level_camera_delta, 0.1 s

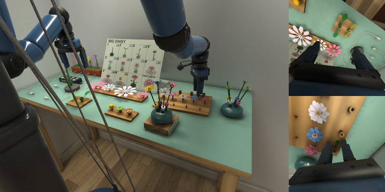R 241 402 755, 4 100 3, -10 -2 99, 30. L -354 244 800, 2 99 10, -98 0 20, 94. Base. Camera 455, -3 48 88, 100 7 0

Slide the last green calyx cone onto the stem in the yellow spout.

R500513500500500500500 L500500500 B500500500
